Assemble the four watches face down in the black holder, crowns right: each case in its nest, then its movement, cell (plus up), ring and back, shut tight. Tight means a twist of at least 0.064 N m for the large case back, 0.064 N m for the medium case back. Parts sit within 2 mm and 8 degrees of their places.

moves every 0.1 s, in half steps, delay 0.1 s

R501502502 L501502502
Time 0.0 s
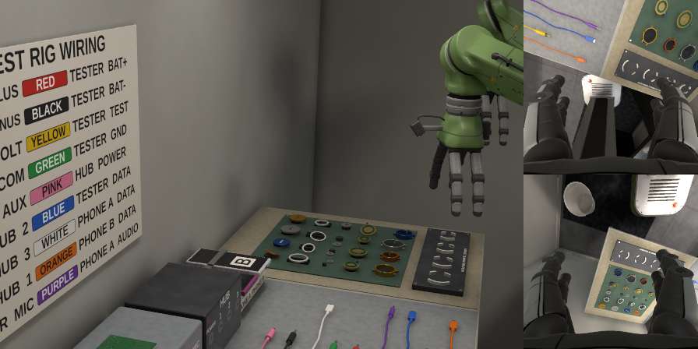C517 R624594646500600500501500400126t518426647i518574647m482574647r482426647e673556592 L585603559499600500499500600126t518574647i518426647m482426647r482574647e646556514

hold
hold
R504502502 L504500502
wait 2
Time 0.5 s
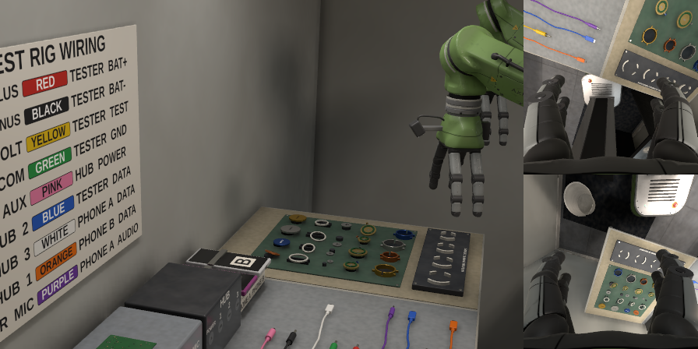C517 R624594646500600500501500400126t518426647i518574647m482574647r482426647e673556592 L585603559499600500499500600126t518574647i518426647m482426647r482574647e646556514

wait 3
R499504503 L500502500
R487504506500496500500t500506500i500494500m500494500r500506500 L494500487500496500500
R469504507498488501500t500512500i500489500m500489500r500511500 L487498471500490500500
R452504494498478501500i500489500m500489500r500511500 L478496450500486500500
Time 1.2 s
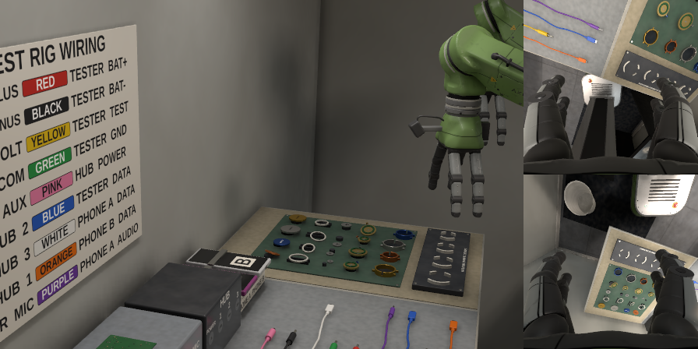C517 R622594646500600500503500400125t518429647i518570647m482570647r482430647e673556593 L584603557499600500497500600126t518574647i518426647m482426647r482574647e645556513

R438504475500468500500t500509499i500489499m500489499r500511499 L471494434500482500500
R429504454501460502500t500506500i500489500m500489500r500511500 L467490417498478501500
R426504438501454502500t500505500i500489500m500489500r500511500 L468490407498476501500
R433506426499450503500t500506500i500488500m500488500r500512500 L472488402500474500500
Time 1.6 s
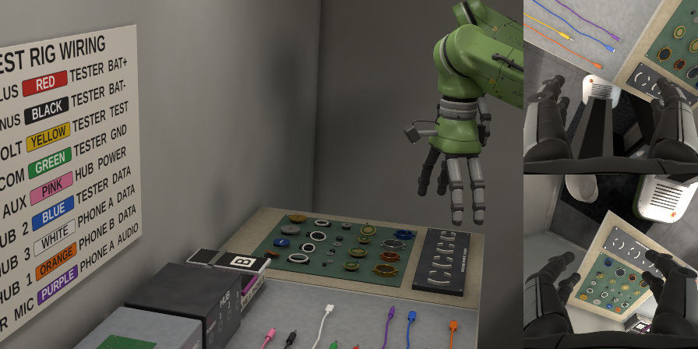C517 R606594637500600500532500405096t518442647i518554647m482554647r482446647e666556595 L576600539499600500481499598126t518574647i518426647m482426647r482574647e644556506

R438508419498450501500t500507500i500489499m500489499r500511499 L478490400500474500500
R446508413498450501500t500508500i500489494m500489494r500511494 L483490400497474499500
R453506409498450501500t500508500i500488488m500488488r500512488 L486490401497474499500
R463506405499452503500t500508498i500488485m500488485r500512485 L493490401498474501500
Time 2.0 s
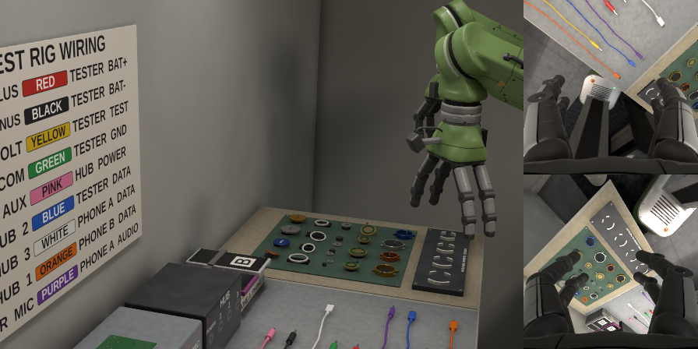C517 R594596619501600500564500423072t518451647i518539642m482539642r482461642e663556593 L572598517499600500462499593126t518574647i518426647m482426647r482574647e645556498

R471506403499452503500t500509495i500496493m500496493r500504493 L498490402498474501500
R478506400498452501500t500509491i500497494m500497494r500503494 L503490402497474499500
R485506399498452501500t500510489 L508490403497472499500
R493506398498452501500t500505494 L512490406498472501500
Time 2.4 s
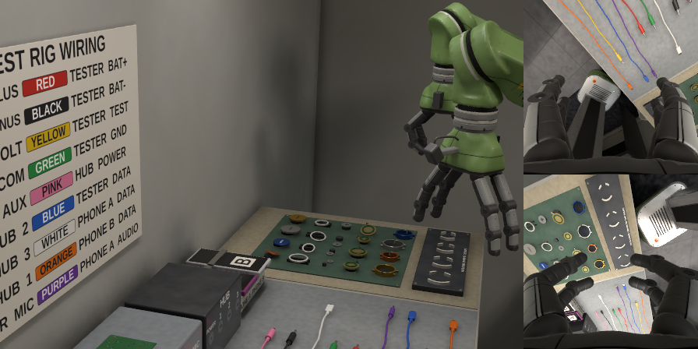C517 R588597597500600501587500451053t518463638i518532631m482532631r482468631e662557589 L572596496499600500445500583126t518574647i518426647m482426647r482574647e647555491

R503506399498452501500t500503495 L518490407500474500500
R511506399498452501500t500502496 L523490408499474498500
R518506400498452501500t500504498i500497500m500497500r500503500e501504490 L526488409497474499500e513484475
R526506402497452499500t500507500i500489497m500489497r500511497e501506490 L530490411497474499500e516484476
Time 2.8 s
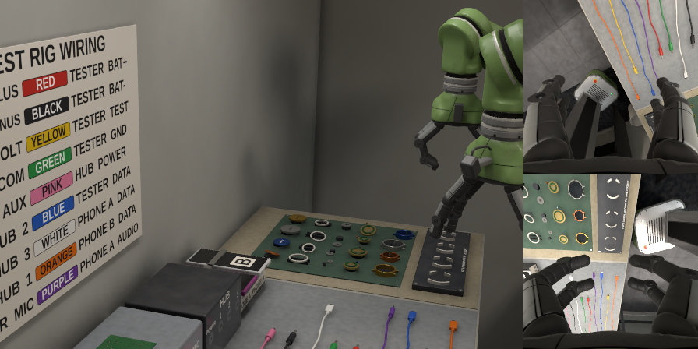C517 R590598575500600501599500484048t518467632i518532630m482532630r482468630e664557586 L576593476499600500430499571126t518574647i518426647m482426647r482574647e650553485

R534506403497450499500t500500499i500501500m500501500r500499500 L536490414498474501500
R545508409498450501500t500499498i500503501m500503501r500497501 L540490416500474500500
R552506414498452501500 L541488423499476498500
R556506430497458499500 L541490433497478499500
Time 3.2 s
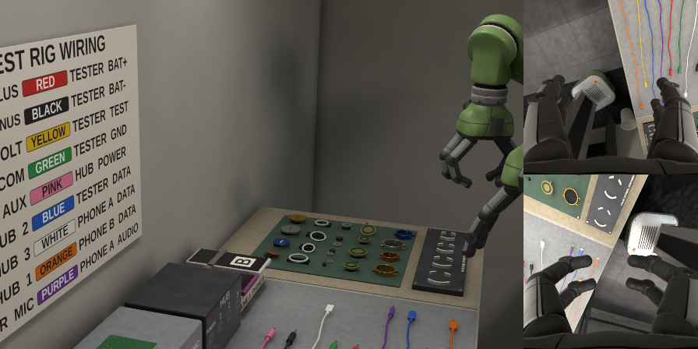C517 R598599555499600501598501520046t518468631i518531631m482531631r482469631e668558583 L584591457499600500418499557126t518574647i518426647m482426647r482574647e655551481

R553504449497466499500i500501500m500501500r500499500 L535492446497480499500
R544504473499478498500 L526496463499486498500
R534502491499488498500 L519496477500492500500
R519502500 L513500490
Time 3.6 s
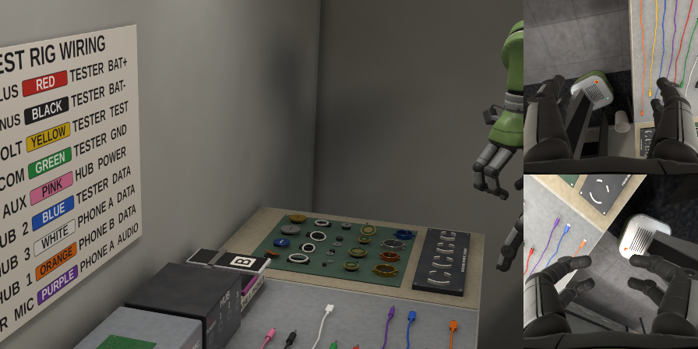C517 R608599547500600500593500538047t518468631i518532631m482532631r482468631e672558585 L590590448499600500412499547126t518574647i518426647m482426647r482574647e657550479

hold
R502502503500500500500
hold
L501500502
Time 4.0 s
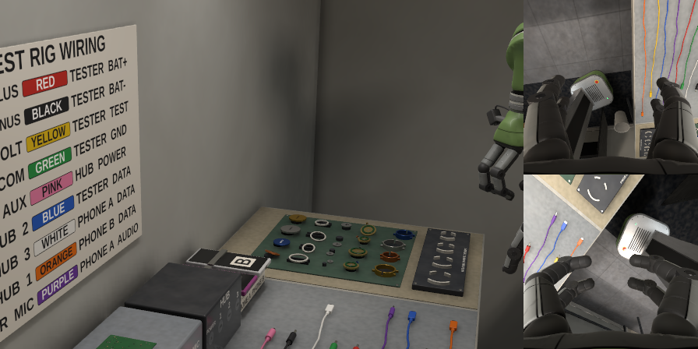C517 R608599547500600500592500538047t518468631i518532631m482532631r482468631e673558585 L590590447499600500412499547126t518574647i518426647m482426647r482574647e658551479

hold
R505504504
hold
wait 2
B502500497
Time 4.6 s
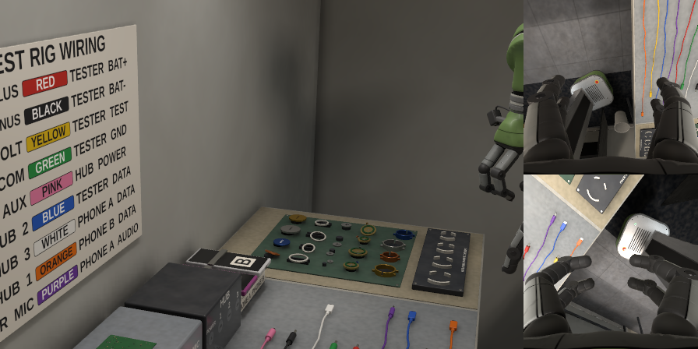C517 R608599548500600500592500538047t518468631i518532631m482532631r482468631e673558585 L590590447499600500412500547126t518574647i518426647m482426647r482574647e657550479

B507501489
R502502503 B516502477
B524504464
B532505453
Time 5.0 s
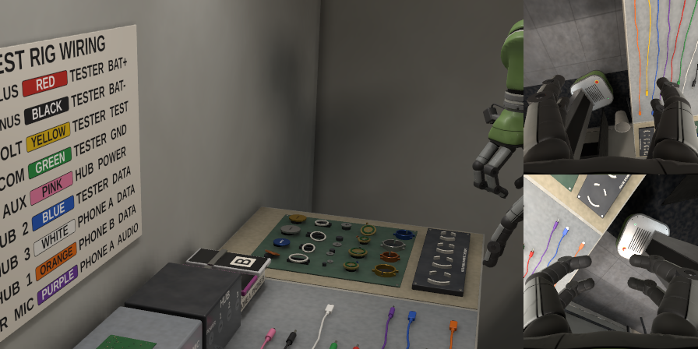C517 R604599552500600500595500532047t518468631i518532631m482532631r482468631e670558586 L580589453499600500415499552126t518574647i518426647m482426647r482574647e648551481

B539505443
B545505435
B548505429
B551505424
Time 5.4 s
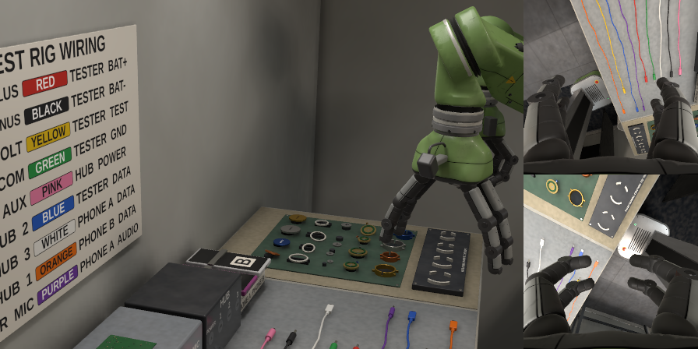C517 R591599565500600500599500517047t518468631i518532631m482532631r482468631e664558588 L551590471499600500424499565126t518574647i518426647m482426647r482574647e628550486

B553505421
B554505421
B552505422
B550504425
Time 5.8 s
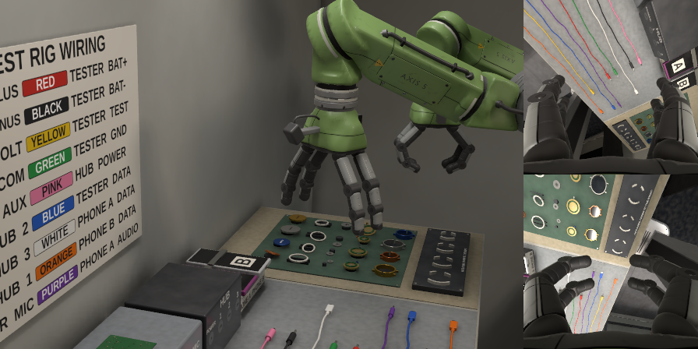C517 R577599589500600500600500491047t518468631i518532631m482532631r482468631e651558594 L515589509499600500443499582126t518574647i518426647m482426647r482574647e588550507

B546503430
B541504439
B535505448
B528505460
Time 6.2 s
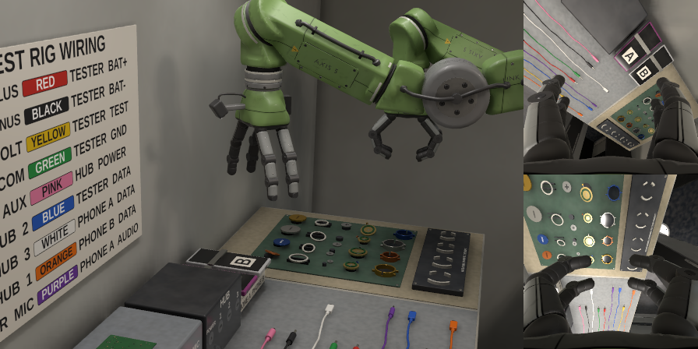C517 R571599611500600500596500473047t518468631i518532631m482532631r482468631e644558600 L494590544499600500460500591126t518574647i518426647m482426647r482574647e566550527

B519503471
B511502483
hold
hold
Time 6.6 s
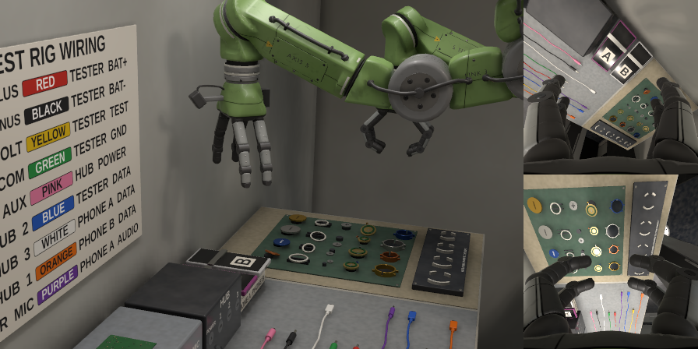C517 R570599617500600500595500467047t518468631i518532631m482532631r482468631e642558602 L489589554499600500465500594126t518574647i518426647m482426647r482574647e560550533

hold
hold
hold
hold
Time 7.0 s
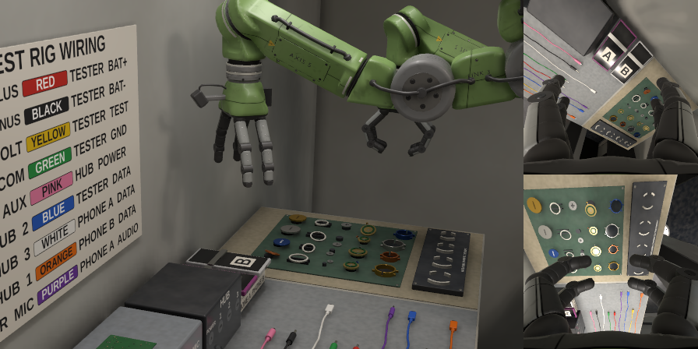C517 R570599616500600500595500467047t518468631i518532631m482532631r482468631e642558602 L490589553499600500465499594126t518574647i518426647m482426647r482574647e560551533

hold
hold
hold
hold
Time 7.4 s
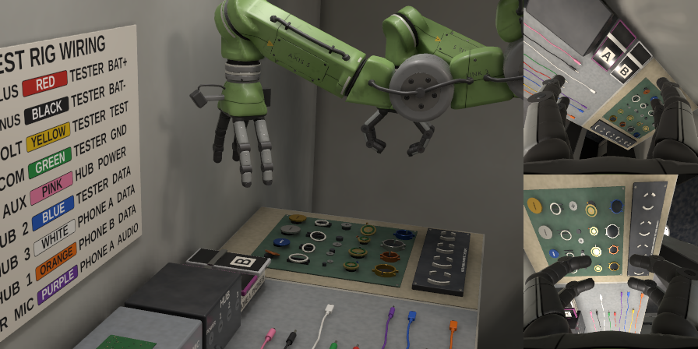C517 R570599616500600500595500467047t518468631i518532631m482532631r482468631e642558602 L490589553499600500465499594126t518574647i518426647m482426647r482574647e560550533

hold
R499508503 L499508503
R500520504e500516500 L500520504e499516498
R500536504e500532500 L500534504e499532498
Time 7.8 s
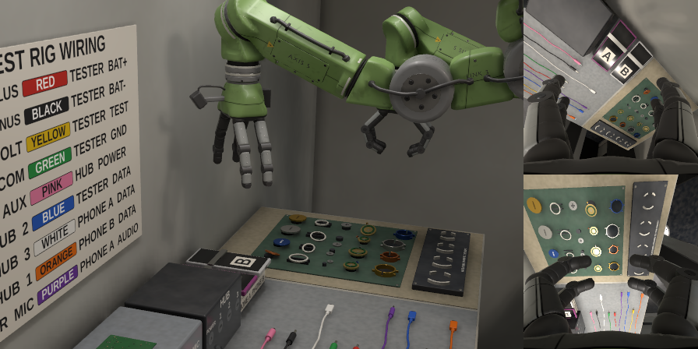C517 R570601617500600500595500468047t518468631i518532631m482532631r482468631e642560602 L490591553499600500465499594126t518574647i518426647m482426647r482574647e560552533

R499548503e500542500 L500546504e499544498
R499556503e500548500 L499554503e501550497
R499556503e500550500 L499556503e501550497
R499548503e500546500 L499548503e499546498
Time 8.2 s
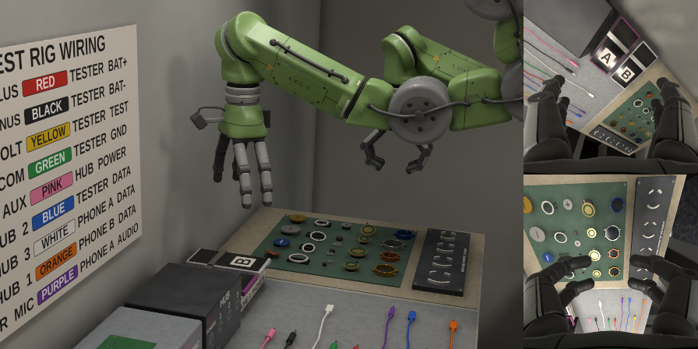C517 R570612617500600500595500467047t518468631i518532631m482532631r482468631e642570602 L490602553499600500465499594126t518574647i518426647m482426647r482574647e560562533

R499546503e500544500 L499546503e499544498
R501546502e500544500 L499546503e499544498
R499546503e500544500 L499546503e499544498
R499546503e500542500 L499544503e499542498
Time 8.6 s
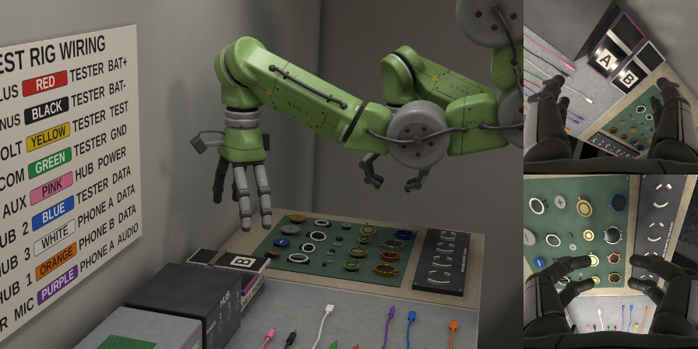C517 R570621617500600500595500468047t518468631i518532631m482532631r482468631e642579602 L490611553499600500465499594126t518574647i518426647m482426647r482574647e560572533

R499546503e500542500 L500544504e502542499
R499546503e500542500 L500544504e502542499
R499542503e500540500 L499542503e499540498
R499534503e498534501 L499534503e499534498
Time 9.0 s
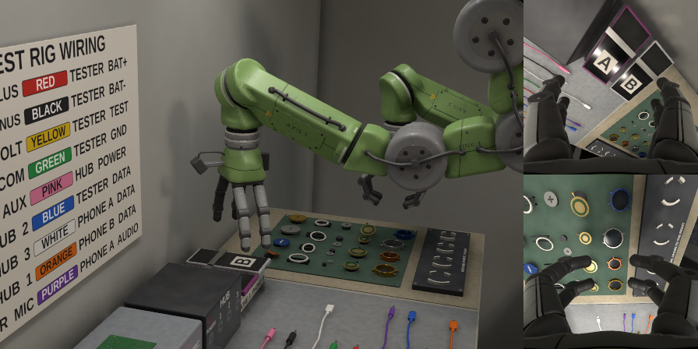C517 R570630617500600500595500467047t518468631i518532631m482532631r482468631e642588602 L490620554499600500465499594126t518574647i518426647m482426647r482574647e560580533

R499520503e497524499 L499520503e497524499
Re500510500 Le499510498
hold
hold
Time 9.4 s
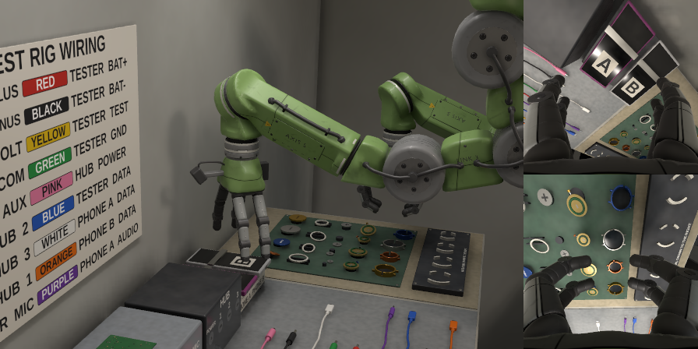C517 R570632617500600500595500467047t518468631i518532631m482532631r482468631e642591602 L490622554499600500465499594126t518574647i518426647m482426647r482574647e560583533

hold
hold
R502518503t500501500i500498499m500498499r500502499
R506534506t500504499i500493498m500493498r500507498
R509552506t500501500i500499500m500499500r500501500
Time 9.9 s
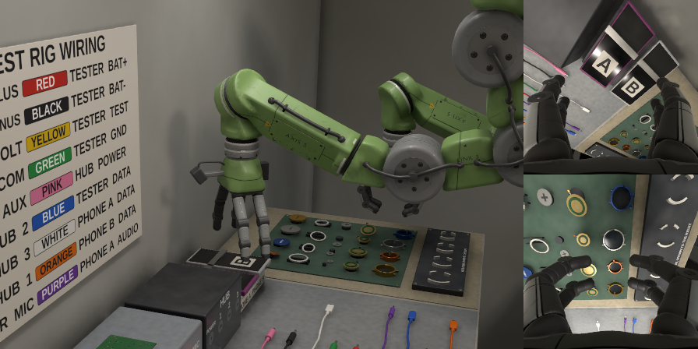C517 R570634617500600500595500468046t518469631i518531630m482531630r482469630e643593602 L490622554499600500465499594126t518574647i518426647m482426647r482574647e560583533

R508562505i500501501m500501501r500499501
R505562504t500498500
R505554504
R502538503i500501500m500501500r500499500
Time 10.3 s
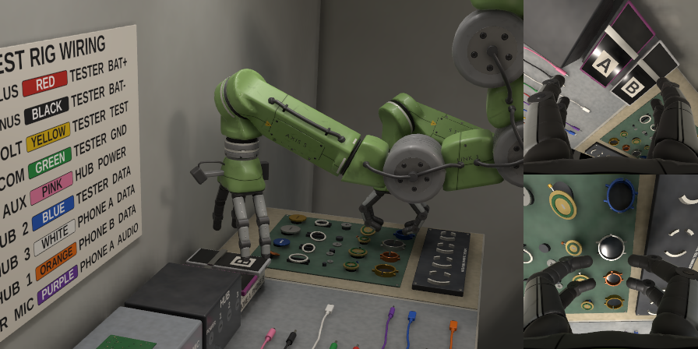C517 R571645617500600500595500467045t518469631i518530631m482530631r482469631e645599602 L490622554499600500465499594126t518574647i518426647m482426647r482574647e560583533

R501524502
R501514502
hold
hold
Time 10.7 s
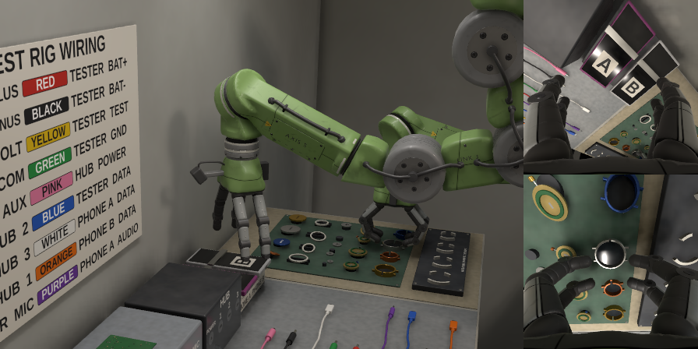C517 R572649617500600500595500468046t518469631i518531631m482531631r482469631e646600602 L490622554499600500465499594126t518574647i518426647m482426647r482574647e560583533

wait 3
R498504504
R496504505
hold
hold
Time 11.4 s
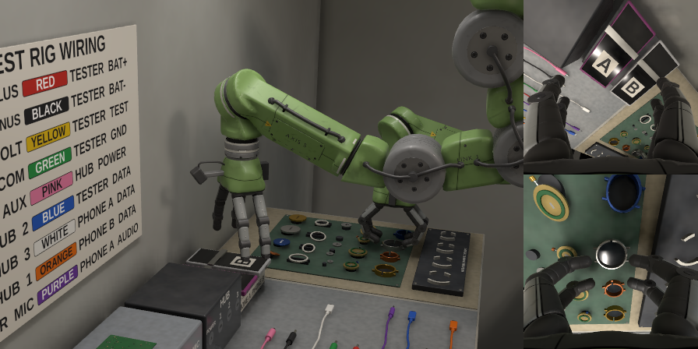C517 R571650618500600500595500467046t518469631i518531631m482531631r482469631e645600602 L490622554499600500465499594126t518574647i518426647m482426647r482574647e560583533

hold
R502510503
R504516502
R501516502
R499512503500502500500
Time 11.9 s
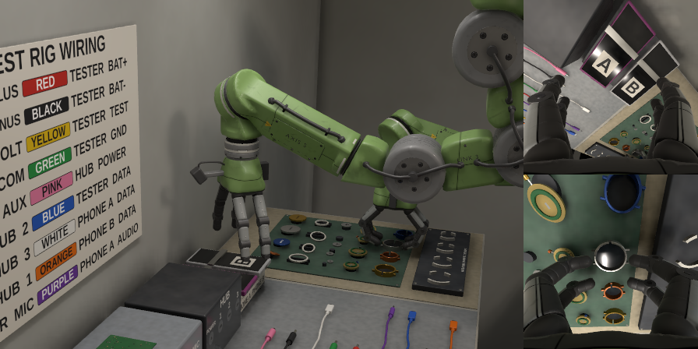C517 R572652618500600500595500467046t518469631i518531631m482531631r482469631e646601602 L490622554499600500465499594126t518574647i518426647m482426647r482574647e560583533

R501510502
R501506502
hold
hold
Rt500504500i500495500m500495500r500505500
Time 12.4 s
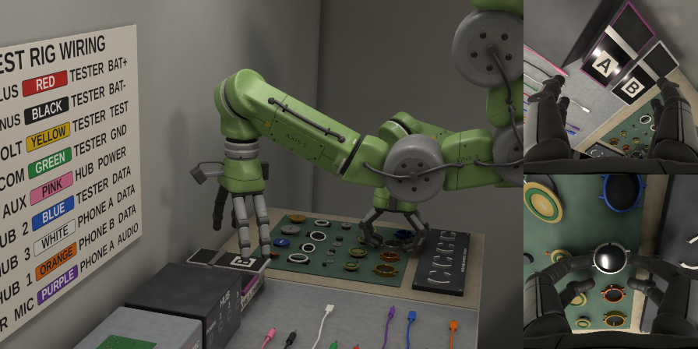C517 R572652617500600500594500467046t518469631i518531631m482531631r482469631e646601602 L490622554499600500465499594126t518574647i518426647m482426647r482574647e560583533

hold
Rt500505500i500495500m500495500r500505500
Rt500502499i500498499m500498499r500502499
Rt500504499i500495498m500496498r500504498
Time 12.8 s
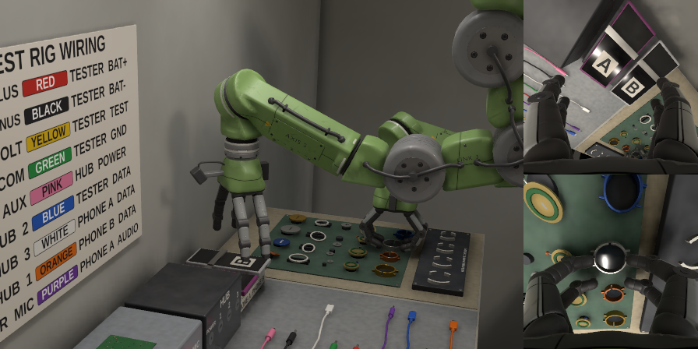C517 R572652617500600500594500467039t518472631i518528631m482526631r482474631e646601602 L490622554499600500465499594126t518574647i518426647m482426647r482574647e560583533

Rm500496498r500504498
R499500503t500504499i500494498m500496499r500504499
R499492503
R501484497t500505498i500493498m500498500r500502500
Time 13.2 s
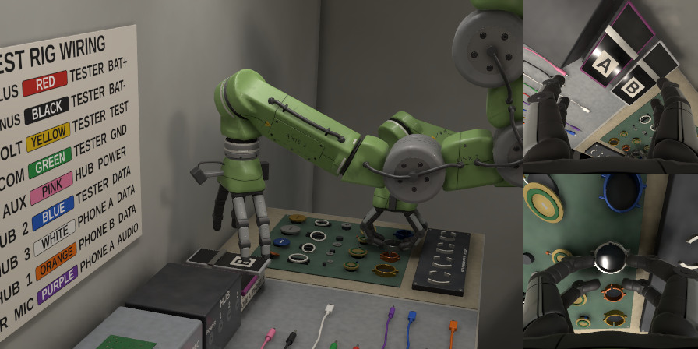C517 R572651617500600500594500467039t518472631i518527630m482522629r482478629e646601602 L490622554499600500465499594126t518574647i518426647m482426647r482574647e560583533

R504478488
R509474473
R515476453
R520480434497498499500
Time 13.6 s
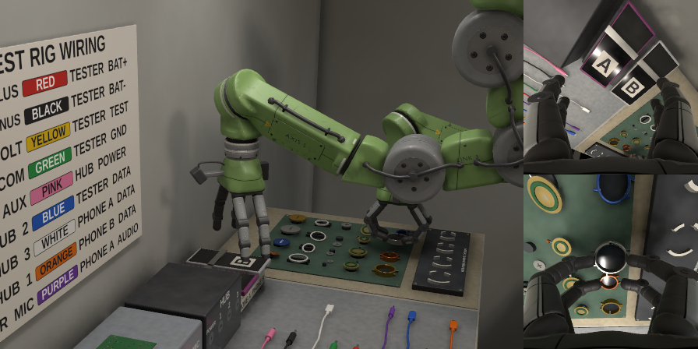C517 R574646611500600501594500467039t518473631i518528631m482521629r482479629e648599601 L490622554499600500465499594126t518574647i518426647m482426647r482574647e560583533

R524486417
R527492410
R529498407
R529502409
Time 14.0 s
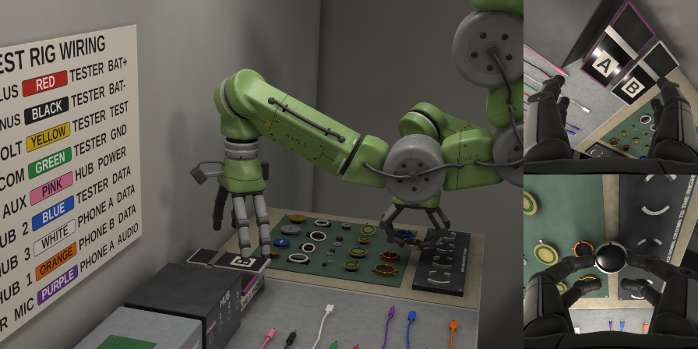C517 R579643593500600500595500467039t518473631i518528631m482521629r482479629e654599602 L490622554499600500465499594126t518574647i518426647m482426647r482574647e560583533

R527508410
R524512421
R519516436
R513516457497498499500
